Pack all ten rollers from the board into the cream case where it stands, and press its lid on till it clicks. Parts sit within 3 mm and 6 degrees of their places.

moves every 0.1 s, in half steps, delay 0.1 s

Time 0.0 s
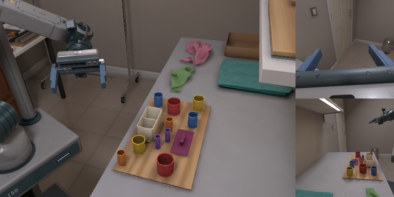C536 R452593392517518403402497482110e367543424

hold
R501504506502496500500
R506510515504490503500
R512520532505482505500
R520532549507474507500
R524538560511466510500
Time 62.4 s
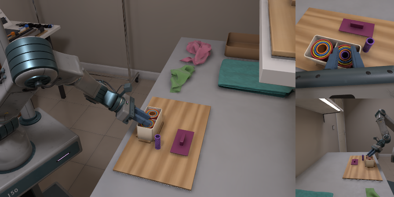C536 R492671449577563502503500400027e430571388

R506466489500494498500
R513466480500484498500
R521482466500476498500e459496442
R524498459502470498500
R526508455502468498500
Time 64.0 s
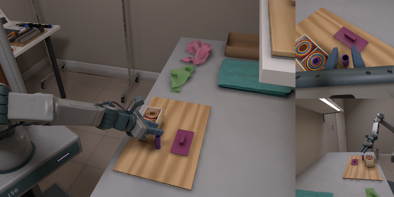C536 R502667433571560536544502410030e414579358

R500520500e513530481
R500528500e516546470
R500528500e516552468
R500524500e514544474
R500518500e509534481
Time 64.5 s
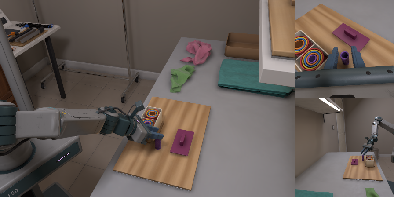C536 R502672433571560536544502410030e417587353

R498510500e504518488
hold
R500500500
R500500500500500500486
hold
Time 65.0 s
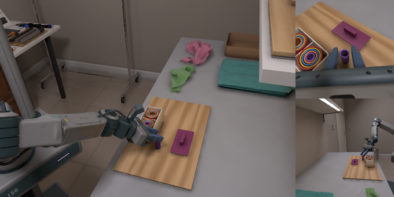C536 R502674433571560536544502410030e418591351

hold
hold
R500498500500500500494
R500486500
R500470500
R500442498500504500500
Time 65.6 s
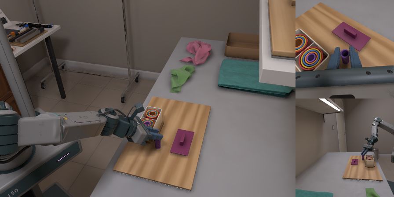C536 R502672433571560536544502410021e418590351

R500420502500508500500
R498412518500512500500
R495420536500516500500
R494452562500520500500
R489486581500524500500
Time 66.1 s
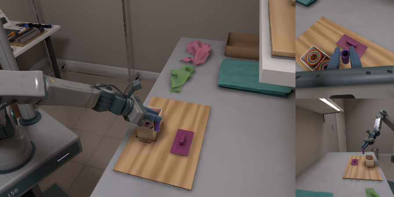C536 R501655437574560530536502407021e409571364

R488508591500526500500
R486512589500526500500
R488510579500522500500
R490508563500518500500
R492504543500512500500
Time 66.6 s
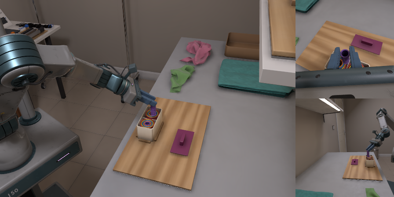C536 R498655460579561511513501401021e424568384

R495502526500508500500
hold
R500502502
R500500500
hold
hold
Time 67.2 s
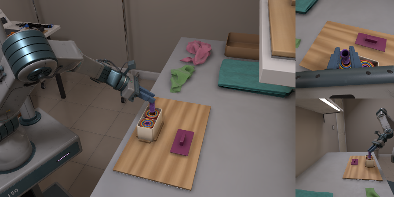C536 R498655464579561507508501400021e429569392

hold
R500508500e509510495
R500514500e514514498
R500518500e516514500
R498518500
R498526500
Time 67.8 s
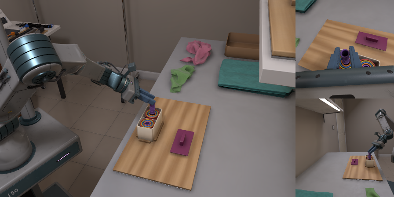C536 R498658464579561507508501400021e431571391

R500536500
R500544502
R500546502
R500540500
R500530498e522526501
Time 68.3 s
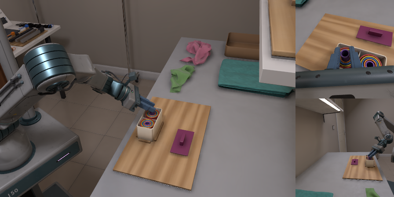C536 R497668465579561507508501400021e438577392

R498514500e512516500
Re504508501
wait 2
R500500500
R500500500
R500500500500500500510
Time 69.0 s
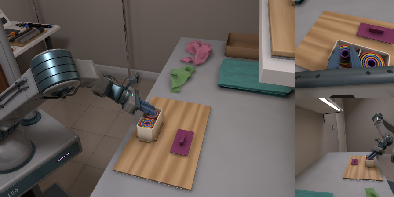C536 R497671465579561507508501400021e441581392

R500500500498500500506
hold
hold
R500492498
R500476498
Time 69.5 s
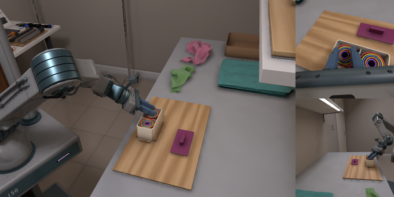C536 R497671465579561507509500400027e441580393

R505466493501502504500
R514466484502506514500
R525476475503510525540
R530488470504512531540e480486485
R533500466504514533534e492500483
